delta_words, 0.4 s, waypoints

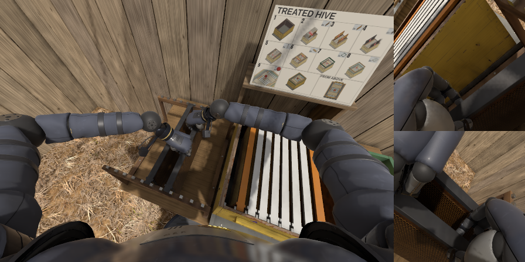R -9 571 418, 5 99 13, -94 0 34, 7, tips 15 32 124, 16 65 125, 6 44 68, -9 40 60, -21 39 54. L -58 572 287, 5 99 13, -94 0 34, 8, tips 15 -30 124, 16 -63 125, 6 -43 66, -10 -40 59, -21 -41 53. Base. Head 0 54. Camera 807, 0 81 58, 100 0 0

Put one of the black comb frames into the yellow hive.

R up 20 close 7t505540478i508459476m500500496r499501497l500501498 L right 1 up 20 tipaway 1 cw 1 close 8t505457478i508541476m500499496r500499498l500499498 B500500500
